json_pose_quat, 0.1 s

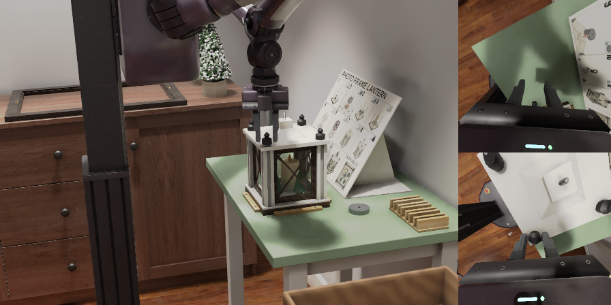R 286 -115 203, 1 0 -100, 94 -33 1, 31. L 370 228 132, 0 0 -100, 89 -46 0, 38. Base. Camera -124 -1646 682, 19 93 -31, 98 -21 -4
{"right": {"position": [0.286, -0.115, 0.203], "rotation": [0.002, 0.815, 0.579, 0.002], "gripper": 0.031}, "left": {"position": [0.370, 0.228, 0.132], "rotation": [0.002, -0.854, -0.521, -0.001], "gripper": 0.038}, "base": [0.000, 0.000, 0.000]}

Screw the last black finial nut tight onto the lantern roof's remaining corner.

{"right": {"rotation": [0.001, 0.661, 0.751, 0.002]}}
